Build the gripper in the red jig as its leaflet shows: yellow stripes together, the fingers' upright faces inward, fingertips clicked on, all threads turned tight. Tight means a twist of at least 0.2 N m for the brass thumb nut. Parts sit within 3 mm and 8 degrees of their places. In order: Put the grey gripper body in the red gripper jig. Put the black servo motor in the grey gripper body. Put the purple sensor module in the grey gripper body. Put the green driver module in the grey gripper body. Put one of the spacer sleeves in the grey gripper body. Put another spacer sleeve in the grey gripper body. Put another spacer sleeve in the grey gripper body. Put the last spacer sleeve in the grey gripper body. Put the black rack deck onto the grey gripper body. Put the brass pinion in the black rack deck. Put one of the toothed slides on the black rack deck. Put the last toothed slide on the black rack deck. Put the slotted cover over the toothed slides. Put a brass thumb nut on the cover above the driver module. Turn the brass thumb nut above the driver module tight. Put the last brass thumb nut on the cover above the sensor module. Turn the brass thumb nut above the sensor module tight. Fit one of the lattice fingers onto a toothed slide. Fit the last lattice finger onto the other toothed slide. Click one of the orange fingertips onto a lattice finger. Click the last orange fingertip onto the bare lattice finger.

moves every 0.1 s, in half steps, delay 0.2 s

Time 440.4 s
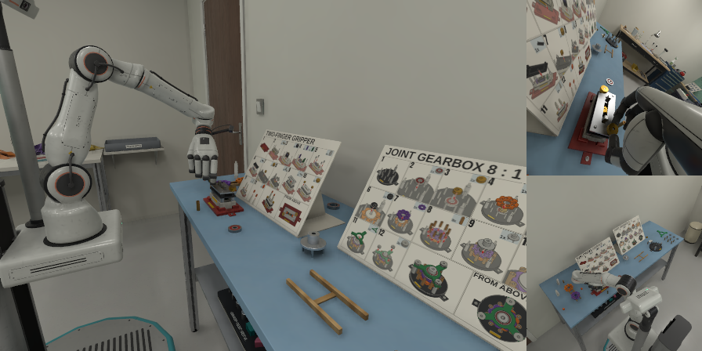C515 R448580507498600495520496402007t522545654i528583656m509563599r486559588l470557579e370475475

Rt503496500i499506500
Rt501495500
Rt496497500i504503500
Rt489501500i510499500
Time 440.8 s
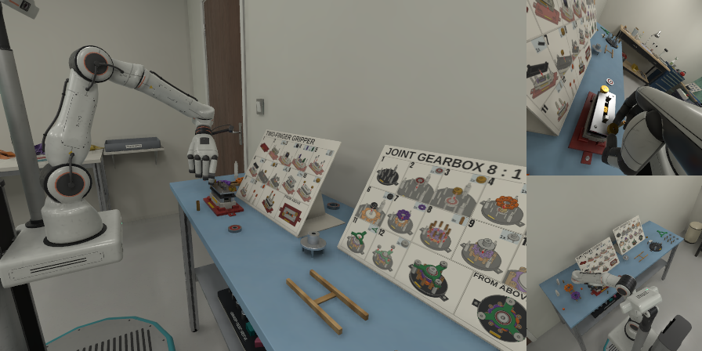C515 R449581508498600495520496402013t526541654i525588656m509563599r486559588l470557579e371476475

Rt486505500i514496500
Rt487506500i511494500
Rt495507500i505493500
Rt502508499i498492498
